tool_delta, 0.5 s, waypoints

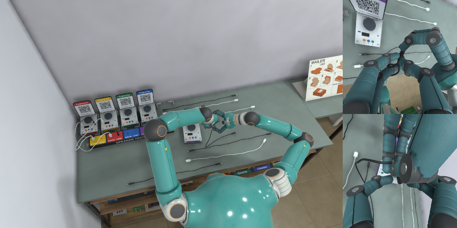R 218 1143 784, -78 55 28, -18 -64 75, 25, tips 0 -22 130, 12 20 130, -12 21 130. L 215 1122 757, 29 89 36, 92 -36 16, 0, tips 0 4 144, 12 -9 146, -12 0 145. Base. Camera 1388, -1 80 59, 100 1 0

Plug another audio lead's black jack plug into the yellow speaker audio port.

R501500501500500500501t500500500i500500500m500500500 L501499500500500500500t500482490i500516493m500512493 B491476501
